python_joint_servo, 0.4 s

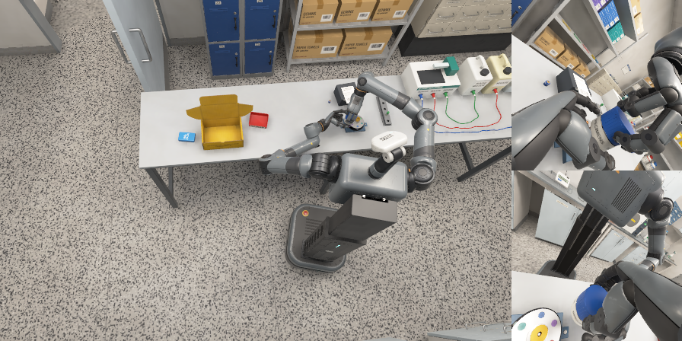R joints 89 27 -76 73 129 -95 -100, 501 42 1068, 0 0 -100, -96 27 0, 49, tips 16 13 123, 26 78 125, 6 78 125, -14 43 56. L joints 5 56 -45 115 10 8 127, 501 59 1024, 2 -100 -3, -99 -3 16, 51, tips 17 -1 123, 28 -92 125, 6 -44 75, -13 -40 67. Torso joints 737. Base. Camera -555 450 2639, 38 3 -93, 17 -98 3
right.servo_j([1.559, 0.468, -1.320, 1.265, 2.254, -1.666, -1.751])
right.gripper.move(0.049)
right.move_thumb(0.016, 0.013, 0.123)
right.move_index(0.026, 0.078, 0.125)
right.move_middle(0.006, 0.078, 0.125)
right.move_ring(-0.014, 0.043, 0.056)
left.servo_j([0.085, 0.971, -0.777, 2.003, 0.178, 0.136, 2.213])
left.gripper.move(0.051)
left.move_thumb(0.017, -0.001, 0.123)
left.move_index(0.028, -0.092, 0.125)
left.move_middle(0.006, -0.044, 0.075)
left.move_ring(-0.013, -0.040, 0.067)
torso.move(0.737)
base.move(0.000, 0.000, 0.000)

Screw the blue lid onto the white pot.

right.servo_j([1.559, 0.471, -1.320, 1.269, 2.255, -1.665, -1.749])
right.gripper.move(0.034)
right.move_thumb(0.021, 0.057, 0.111)
right.move_index(0.024, 0.054, 0.119)
right.move_middle(0.006, 0.057, 0.118)
left.servo_j([0.092, 0.949, -0.781, 2.012, 0.173, 0.105, 2.206])
left.gripper.move(0.048)
left.move_thumb(0.017, -0.004, 0.123)
left.move_index(0.028, -0.089, 0.125)
left.move_middle(0.006, -0.044, 0.074)
left.move_ring(-0.013, -0.041, 0.067)
